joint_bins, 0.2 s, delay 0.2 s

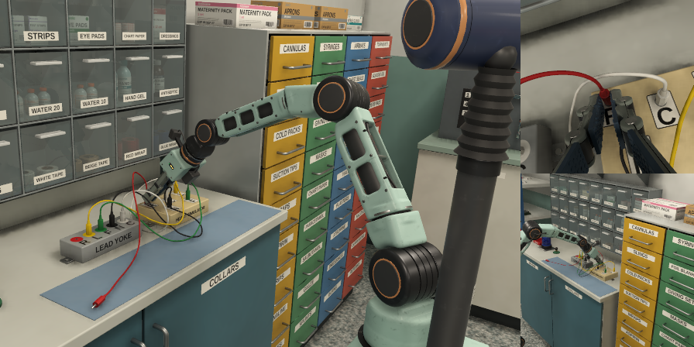R joints 26 34 25 85 -9 21 -6, 758 -67 950, 68 6 -73, 6 -100 -2, 11. Torso joints 218. Base. Camera -214 887 1431, 52 -80 -29, -83 -56 6

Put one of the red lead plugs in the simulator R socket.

127 128 128 126 128 132 128 0 128 128 128 128
